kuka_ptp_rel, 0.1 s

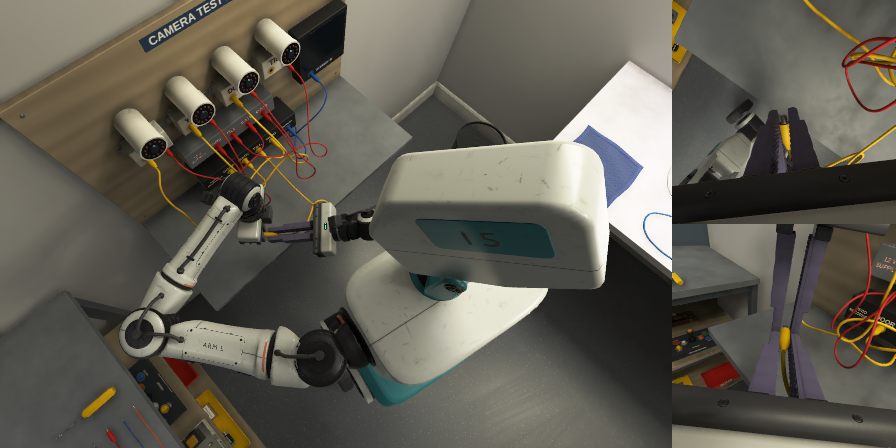R joints 49 16 -85 121 1 -50 -127, 376 196 123, 48 81 -33, 86 -51 0, 13. L joints 84 54 -76 119 91 -100 -57, 392 223 129, 0 0 -100, 85 -52 0, 13. Torso joints 347. Base. Camera 53 242 1038, 27 -21 -94, -51 -86 4

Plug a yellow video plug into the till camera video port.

R: GRIP(0.0)
L: GRIP(25.5)
